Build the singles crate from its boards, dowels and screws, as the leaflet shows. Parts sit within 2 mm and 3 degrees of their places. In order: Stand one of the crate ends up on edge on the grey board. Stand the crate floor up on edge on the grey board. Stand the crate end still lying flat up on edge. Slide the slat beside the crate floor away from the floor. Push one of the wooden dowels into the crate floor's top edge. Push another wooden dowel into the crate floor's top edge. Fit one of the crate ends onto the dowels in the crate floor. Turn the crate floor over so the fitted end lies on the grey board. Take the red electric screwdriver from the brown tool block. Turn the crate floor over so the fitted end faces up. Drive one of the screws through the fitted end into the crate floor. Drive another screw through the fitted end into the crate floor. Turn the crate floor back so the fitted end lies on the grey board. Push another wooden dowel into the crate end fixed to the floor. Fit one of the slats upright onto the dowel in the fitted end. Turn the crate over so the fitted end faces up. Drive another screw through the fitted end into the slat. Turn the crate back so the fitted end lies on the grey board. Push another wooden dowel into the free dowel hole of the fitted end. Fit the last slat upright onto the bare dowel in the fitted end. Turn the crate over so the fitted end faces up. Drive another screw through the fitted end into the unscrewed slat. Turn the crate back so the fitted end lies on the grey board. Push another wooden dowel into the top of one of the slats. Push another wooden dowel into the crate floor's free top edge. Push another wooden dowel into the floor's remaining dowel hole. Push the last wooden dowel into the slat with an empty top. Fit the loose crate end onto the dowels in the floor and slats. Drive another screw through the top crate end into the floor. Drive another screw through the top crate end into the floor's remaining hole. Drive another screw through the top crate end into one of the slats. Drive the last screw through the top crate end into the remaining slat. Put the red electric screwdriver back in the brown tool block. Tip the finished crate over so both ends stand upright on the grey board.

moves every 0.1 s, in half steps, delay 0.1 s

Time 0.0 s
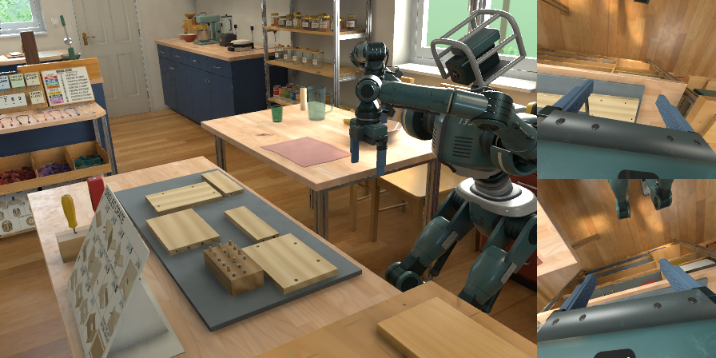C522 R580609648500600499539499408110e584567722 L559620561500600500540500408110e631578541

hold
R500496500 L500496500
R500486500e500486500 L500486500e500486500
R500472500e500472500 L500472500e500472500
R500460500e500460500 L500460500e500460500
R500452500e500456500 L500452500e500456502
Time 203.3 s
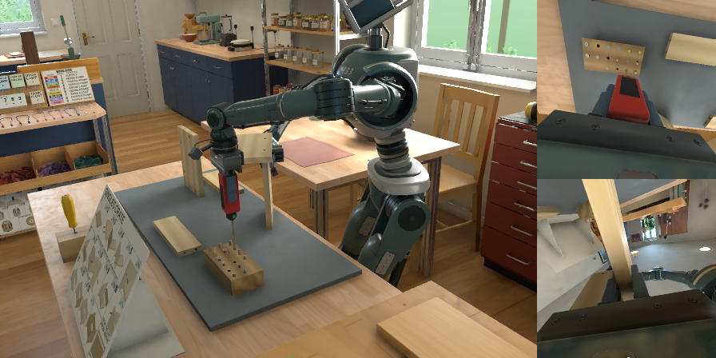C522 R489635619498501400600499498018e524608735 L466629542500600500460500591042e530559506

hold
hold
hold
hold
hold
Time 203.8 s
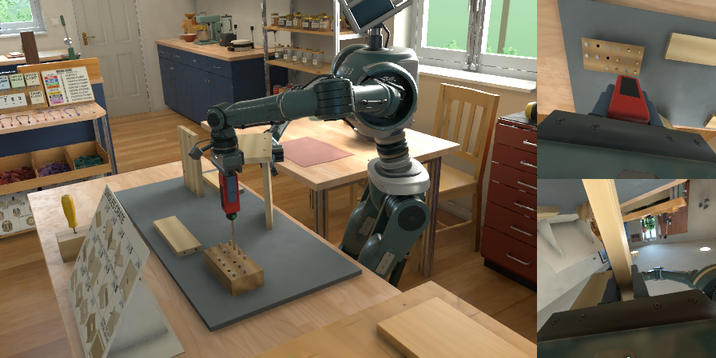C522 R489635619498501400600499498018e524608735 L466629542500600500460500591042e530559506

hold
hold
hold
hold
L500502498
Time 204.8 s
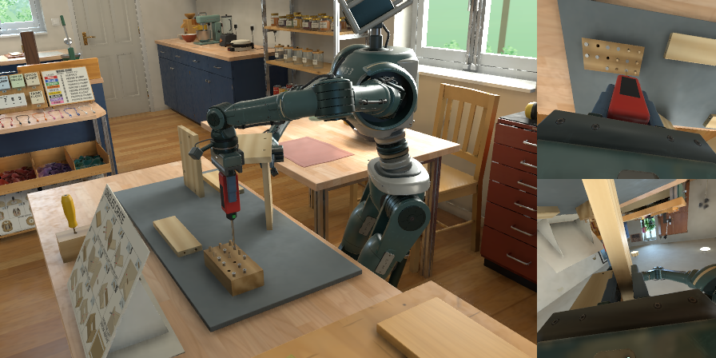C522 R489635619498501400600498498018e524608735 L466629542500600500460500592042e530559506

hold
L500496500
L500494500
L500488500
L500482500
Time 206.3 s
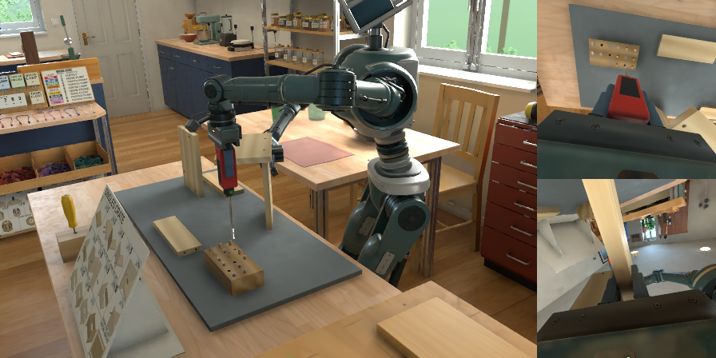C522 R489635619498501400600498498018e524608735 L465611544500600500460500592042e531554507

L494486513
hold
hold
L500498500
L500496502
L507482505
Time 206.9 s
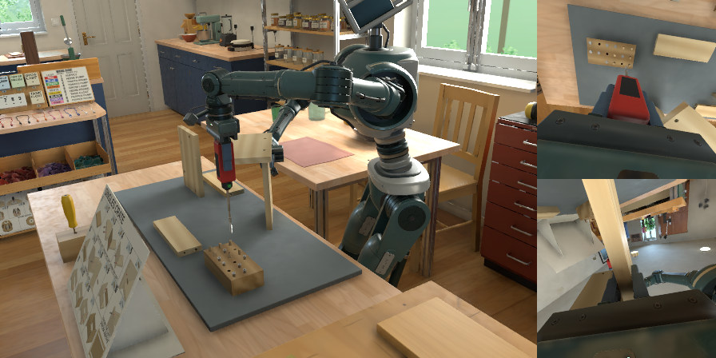C522 R489635619498501400600498498018e524608735 L464609547500600500460500592042e529552508

L515466508
L522446515e512476500
L527432523e513468504
L530418532
L533410538
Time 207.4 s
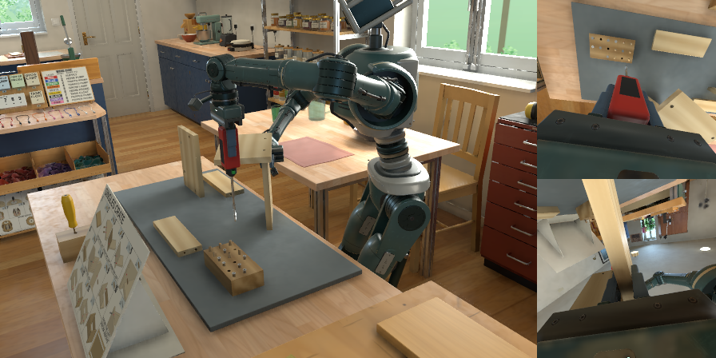C522 R489635619498501400600498498018e524607735 L468599550500600500460500592042e532548508

L532406546
L533410552
L530414561
L527420565e493450539
L524426574e490448546
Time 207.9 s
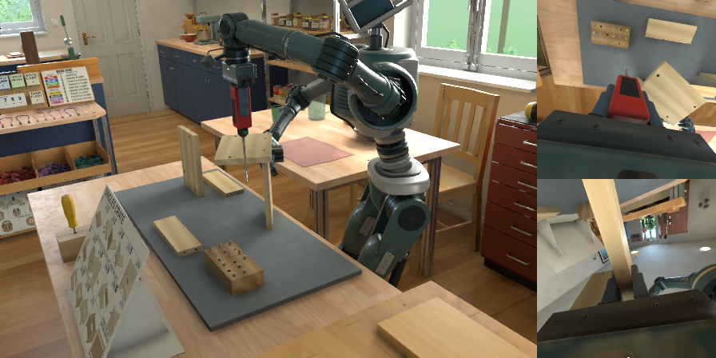C522 R489635619498501400600498498018e524608735 L477575563500600500460500592042e532538514

L524434580e486452550
L522444588e483454557
L520454594
L521464598
L519474600
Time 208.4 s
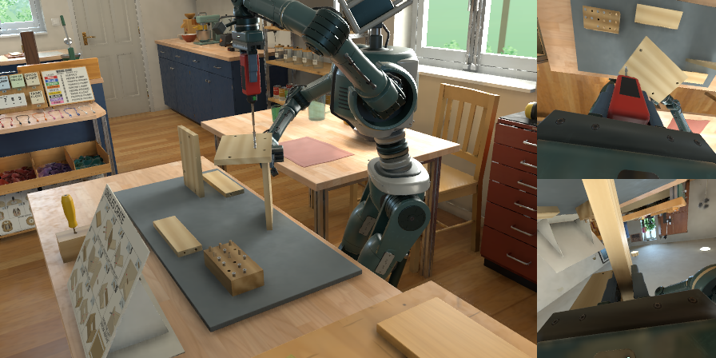C522 R489635619498501400600498498018e524608735 L483559585500600500460500592042e528525528

L517486603502498502500
L518498605
L517510597500500500500e485480571
L513516587e486484566
L511520569
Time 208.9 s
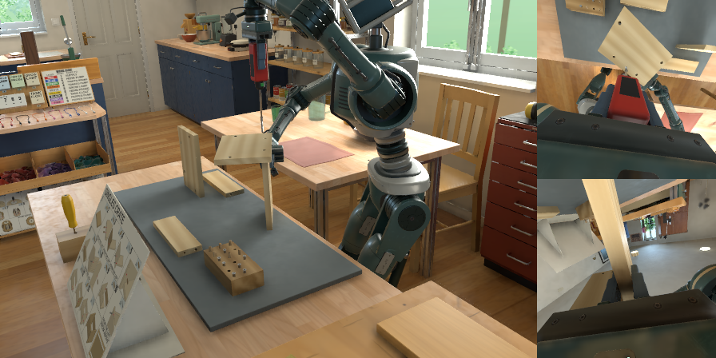C522 R489635619498500400600498498018e524608735 L488557612500600500459500591042e523518547

L509522551
L504522532
L502518516
hold
hold
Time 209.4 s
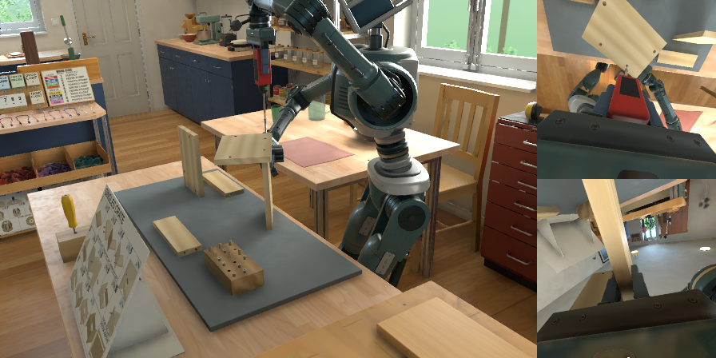C522 R489635619498500400600498498018e524608735 L490563625500600500459500591042e520518556

L502498500
hold
L500498500
L496502499
L494508497
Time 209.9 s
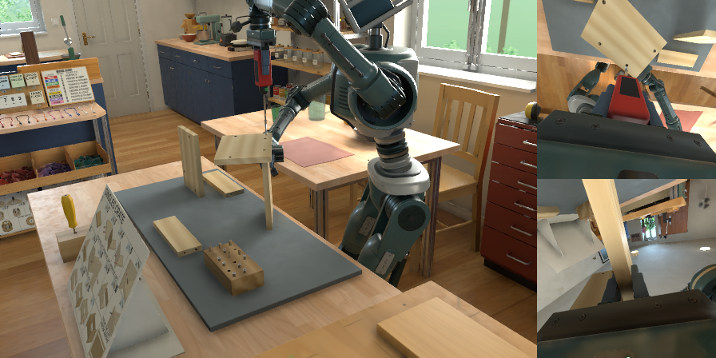C522 R489635619498500400600498498018e524608735 L491563625500600500459500591042e520518556

L496512497
L498512498
L500514500
L500516498
L500516498
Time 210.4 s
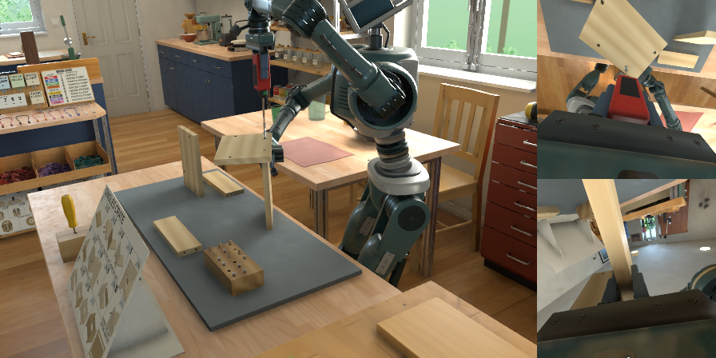C522 R489635619498500400600498498018e524608735 L490567625500600500459500591042e519519555

L500516500
hold
L500502498
hold
hold
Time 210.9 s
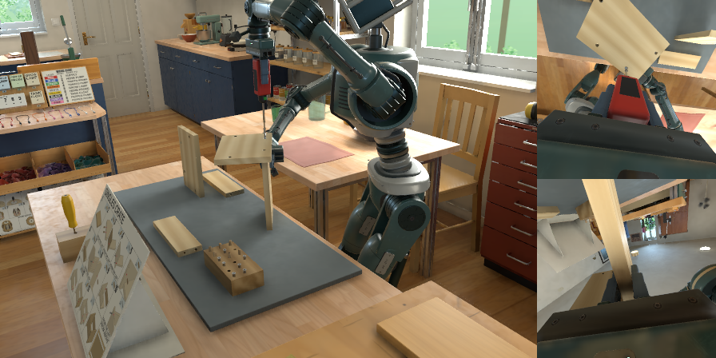C522 R489635619498500400600498498018e524608735 L490570624500600500459500591042e518520555

hold
L500508500
L500520500
L500526500
L502532498
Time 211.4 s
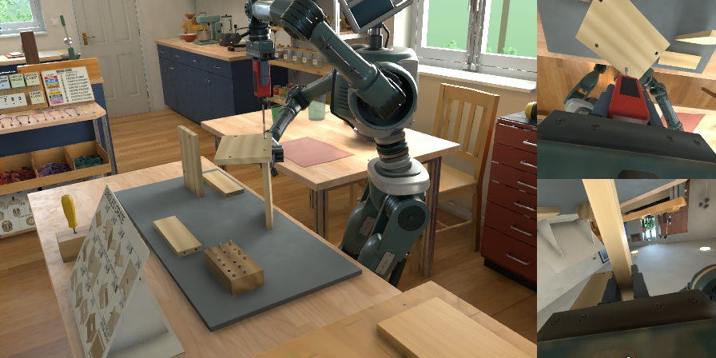C522 R489635619498501400600498498018e524608735 L490571624499600500459500591042e518520554

L500532498
L498534498
hold
hold
hold
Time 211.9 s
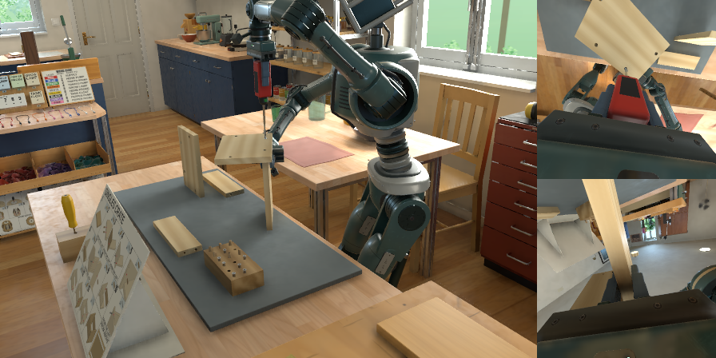C522 R489635619498501400600499498018e524608735 L490572625499600501458499591042e517520554

L496534499
L496534499
L498536500
hold
L498536500
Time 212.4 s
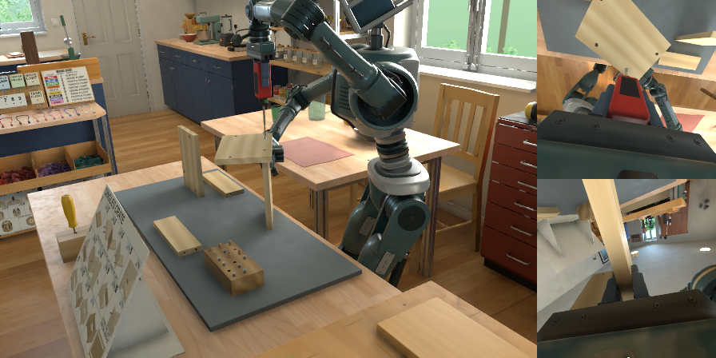C522 R489635619498501400600499498018e524608735 L490572624499600500458499591042e517520554

L496536499
L496536499
L496536499
L496536501
L496536501
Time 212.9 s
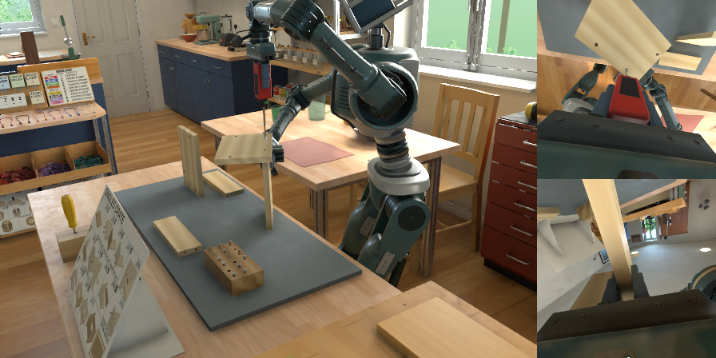C522 R489635619498501400600499498018e524608735 L490573624499600500458500591042e517521554

L498538500
hold
hold
L496536499
L496536499
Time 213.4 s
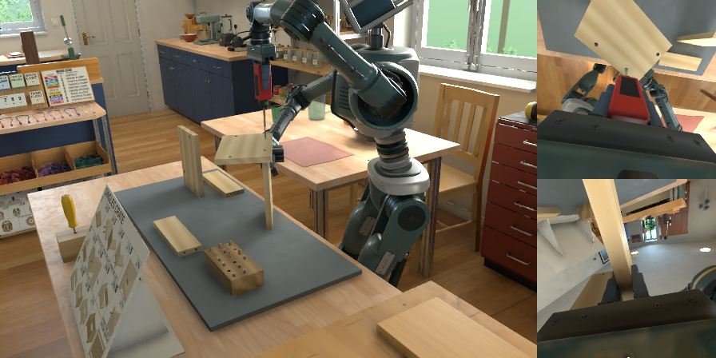C522 R489635619497501400600499497018e524607735 L490574624499600500457500590042e517521554

L496538499
hold
L496538501
hold
hold
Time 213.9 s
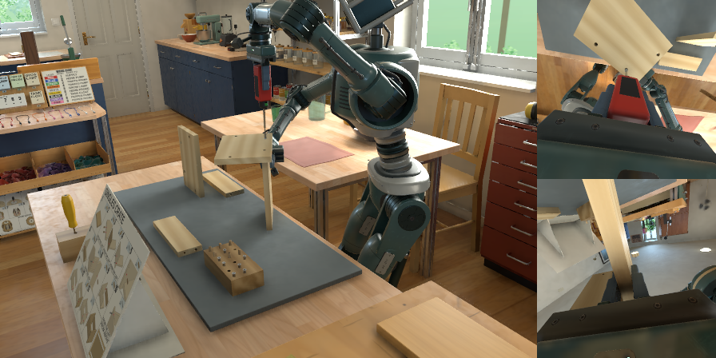C522 R489635619497501400600499497018e524607735 L490575624499600500457500590042e517521554

L498538498
hold
L496538501
hold
L496538501
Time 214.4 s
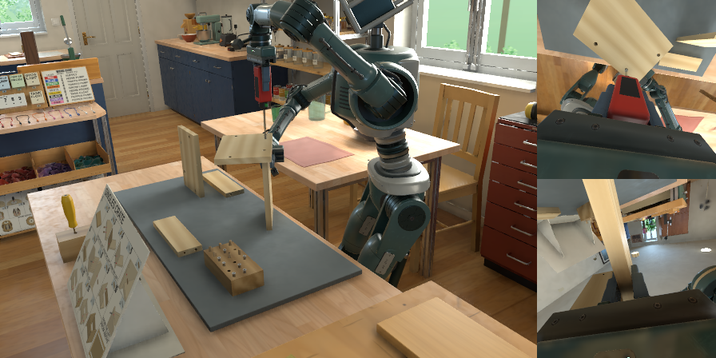C522 R489635619497502400600499497018e524607735 L490575624499600500456500590042e517521554

hold
L498538498
hold
hold
L496538501
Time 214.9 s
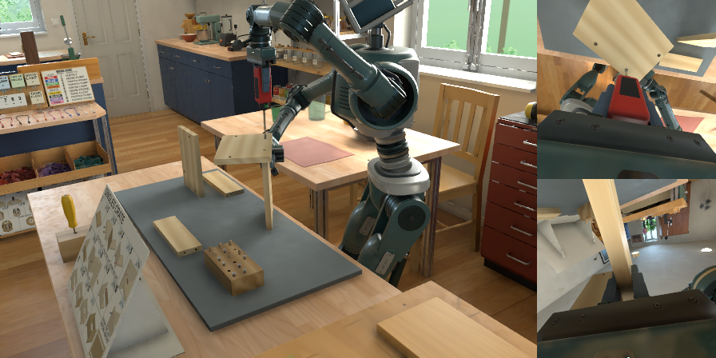C522 R489635619497502400600499497018e524607735 L490576624499600500456500590042e516521554

hold
L496538501
hold
hold
L498536498
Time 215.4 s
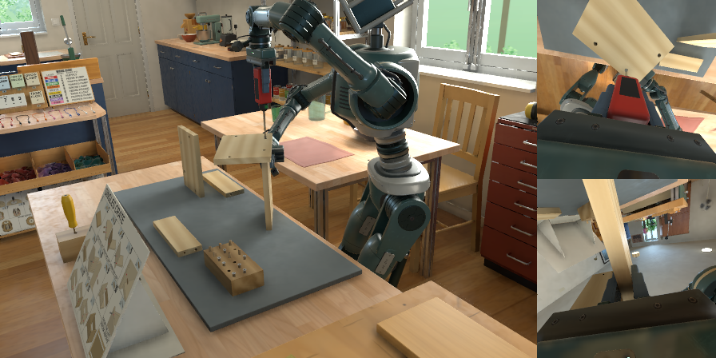C522 R489635619497502400600499497018e524608735 L490577624500600500456500590042e516522554

hold
hold
L496536501
hold
hold
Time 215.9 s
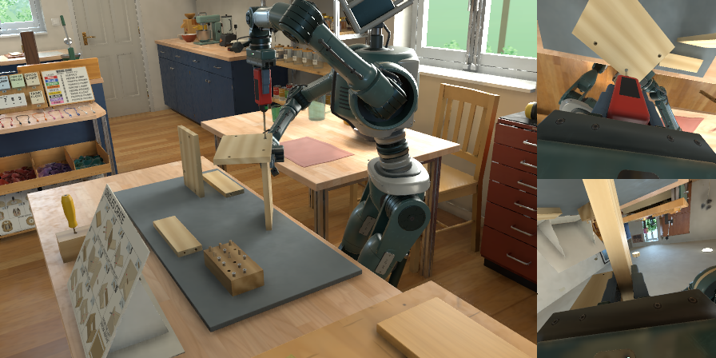C522 R489635619496502400600498496018e524608735 L490577624500600500456500590042e516522554

L498534500
L498536500
hold
hold
L498536500
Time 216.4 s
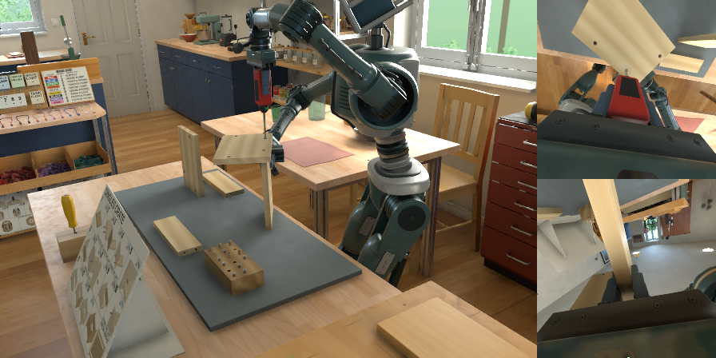C522 R489635619496502400600499496018e524608735 L490578624499600500456500590042e516522554

hold
hold
L496534499
L496534499
hold
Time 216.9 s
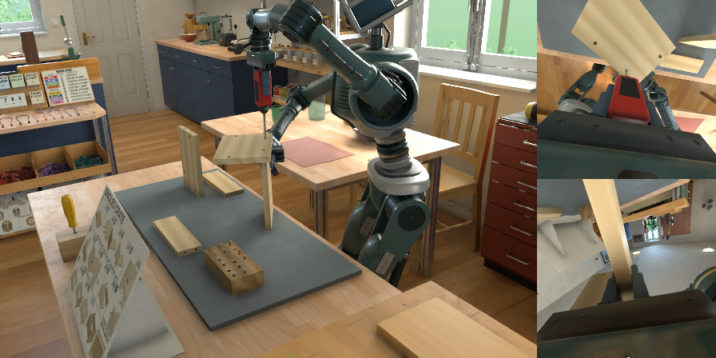C522 R489635619496502400600499495018e524608735 L490579624500600500456500590042e516522554

L498532500
hold
hold
L498520500
L498506500
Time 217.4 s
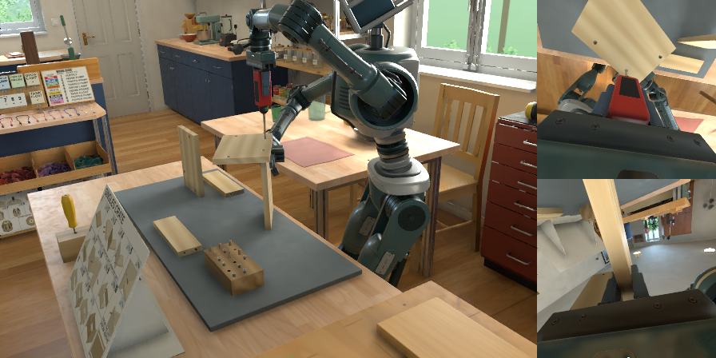C522 R489635619495502400600498495018e524608736 L490579624500600500455500589042e516522554

L500486498
L501466496
L498450484
L494440471
L482440442
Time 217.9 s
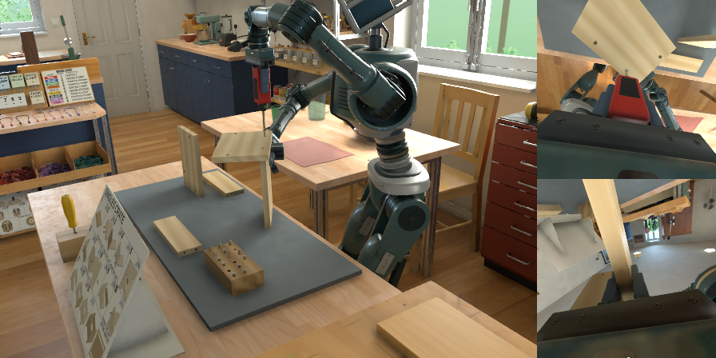C522 R489635618496504400600498496018e524607736 L489574622500600501457499590042e517522553

L473468419
L467482401
L466490397
L466502397498500500500
L467514399e519524441
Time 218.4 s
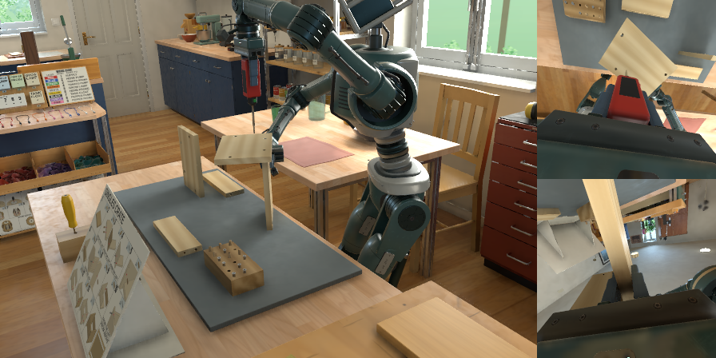C522 R489635619498502400600498498018e523607735 L481567599500600500459499591042e521524538

L467528401498502500500e519528443
L470536405e517534445
L472548409e513540448
L473556413500502500500e514540452
L473564419
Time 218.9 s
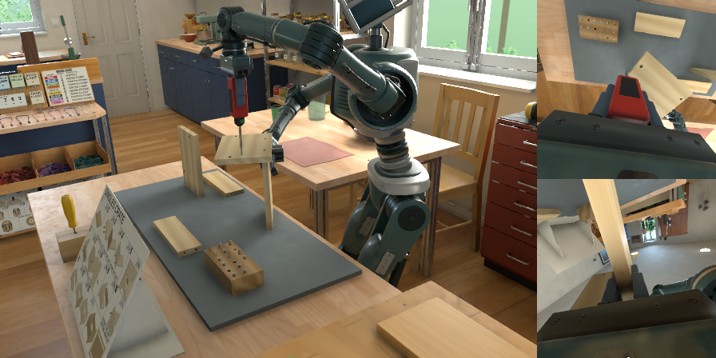C522 R489635619498502400600498498018e523607735 L473576574499600499460500592042e525533523

L474568425
L475574429500502500500
L477578430
L477582434
L478584438500502500500
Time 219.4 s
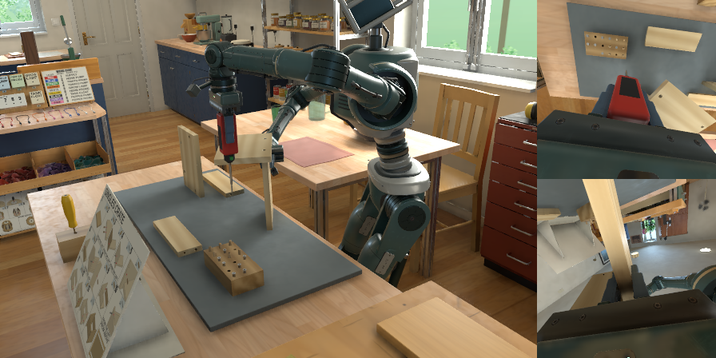C522 R489635619498502400600498498018e523607735 L466596555499600500462500593042e528545513

L478588442
L481588444e500532488
L484582452500502500500
L485572464
L491556479
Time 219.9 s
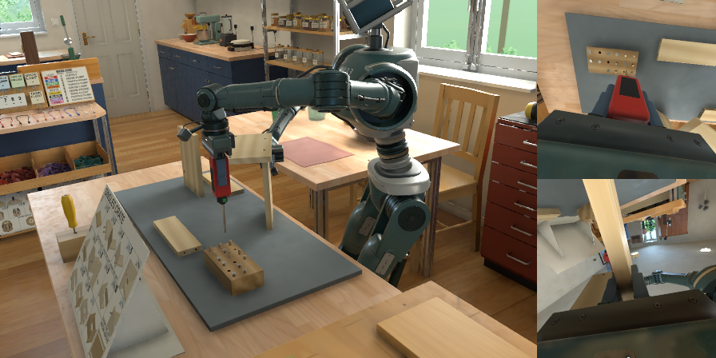C522 R489635619498502400600498498018e523607735 L460619540500600500464500593042e528555508

L497536490
L499514496
L500502500
hold
hold
hold
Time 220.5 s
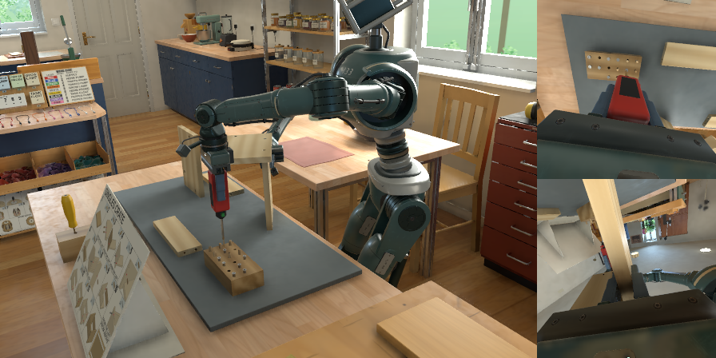C522 R489635619498502400600498498018e523607735 L460626538500600500464500593042e528558508

L500500500
L500504502
L501506504
L501508504
L500506500
